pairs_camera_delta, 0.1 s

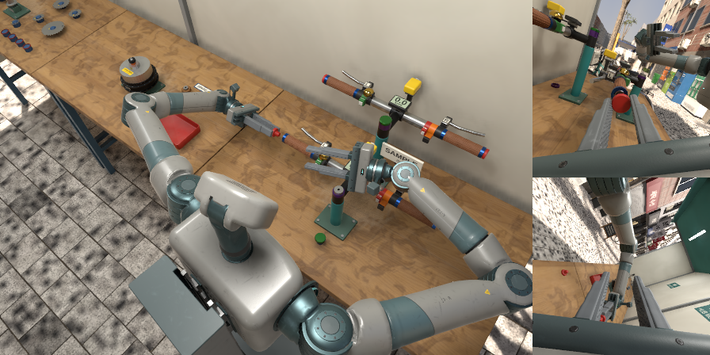R 123 -55 1166, -91 -21 36, 3 -90 -44, 40. L 24 -163 1466, 76 49 -42, -60 29 -75, 31. Base. Camera 1279, -9 -57 -82

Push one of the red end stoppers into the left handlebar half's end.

R: position x=+0 y=+0 z=+0 rotation rx=+0.1 ry=+0.1 rz=+0.0 | L: position x=+4 y=+2 z=-2 rotation rx=-0.1 ry=-0.1 rz=-0.2 grip=-10 | base forward=+0 left=+0 turn_left=+0.0
